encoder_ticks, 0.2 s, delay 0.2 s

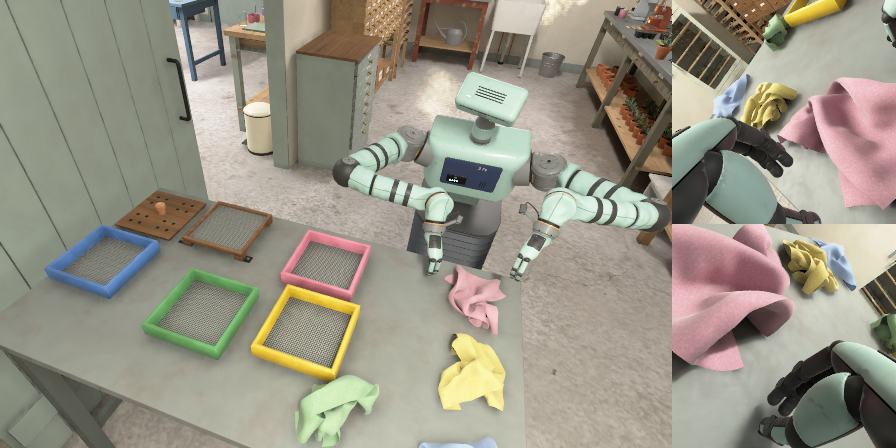R joints 98 54 -74 123 84 -97 112, 514 -53 21, -5 -1 -100, 98 20 -5, 10, tips 12 28 105, 18 50 105, 3 51 105. L joints 87 78 -50 128 98 -89 79, 522 170 106, 0 0 -100, -94 34 0, 43, tips 12 -12 105, 18 -67 105, 4 -67 105. Torso joints 110. Base. Camera 1404 -91 858, -74 -23 -63, -32 94 4
3168,2658,1204,3444,3008,947,3323,10,12,28,105,18,50,105,3,51,105,3039,2935,1477,3499,3159,1040,2950,43,12,-12,105,18,-67,105,4,-67,105,110,0,0,2048

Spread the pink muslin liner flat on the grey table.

3199,2566,1189,3383,3016,921,3363,10,12,28,105,18,51,105,3,50,105,3038,2936,1477,3499,3159,1040,2950,43,13,-11,105,18,-67,105,4,-67,105,110,0,0,2048
